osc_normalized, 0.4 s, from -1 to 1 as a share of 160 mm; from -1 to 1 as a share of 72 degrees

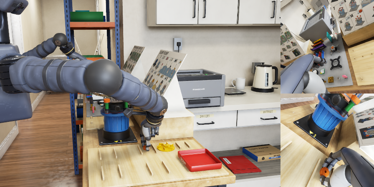R 505 -285 23, 2 3 -100, 36 93 4, 19, tips 16 29 124, 24 64 125, 6 63 125, -10 43 56, -22 42 51. L 471 305 240, 0 0 -100, -100 0 0, 96, tips 15 12 123, 21 -106 124, 4 -106 125, -13 -107 122, -28 -104 102. Base. Camera -62 -1149 446, 52 83 -20, 85 -53 -1

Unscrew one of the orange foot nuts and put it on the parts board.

[0.001, 0.001, 0.224, 0.000, 0.001, -0.051, 0.46, -0.007, -0.075, 0.013, 0.007, 0.053, 0.011, 0.000, 0.053, 0.011, 0.000, 0.000, 0.000, 0.000, 0.000, 0.000, 0.000, 0.000, 0.000, 0.000, 0.000, 0.000, -1.00, 0.000, 0.000, 0.000, 0.000, 0.000, 0.000, 0.000, 0.000, 0.000, 0.000, 0.000, 0.000, 0.000, 0.000, 0.000, 0.000, 0.000, 0.000]
